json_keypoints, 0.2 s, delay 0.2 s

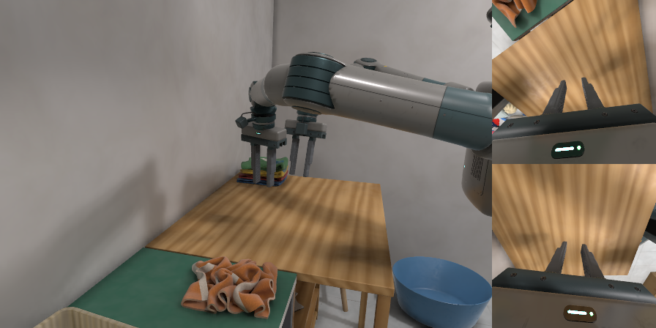R 581 -164 938, 6 18 -98, -98 21 -2, 36. L 666 -25 940, 1 -12 -99, 93 -35 5, 39. Base. Camera 400 1005 1254, 29 -93 -24, -95 -30 1
{"right": {"points": [574.0, -185.3, 1055.6, 609.0, -170.3, 938.4, 553.9, -158.2, 937.1]}, "left": {"points": [664.8, -10.2, 1058.8, 693.4, -35.6, 941.2, 638.1, -14.7, 938.2]}, "base": [0.0, 0.0, 0.000]}

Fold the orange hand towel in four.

{"right": {"points": [564.4, -96.9, 1037.3, 597.7, -89.2, 918.9, 546.6, -65.3, 919.5]}, "left": {"points": [704.4, 63.7, 1039.3, 724.7, 36.2, 920.6, 678.1, 72.6, 918.9]}, "base": [0.0, -0.2, 0.000]}
